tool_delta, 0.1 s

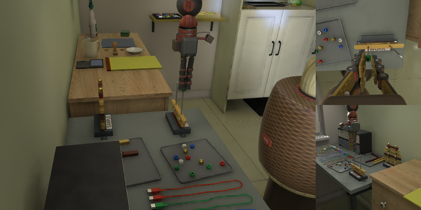R 106 400 941, 1 100 0, -21 0 98, 12. Base. Camera 1384, 1 46 89, 100 -3 0

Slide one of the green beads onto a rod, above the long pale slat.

R499499525500500500488 B500500500
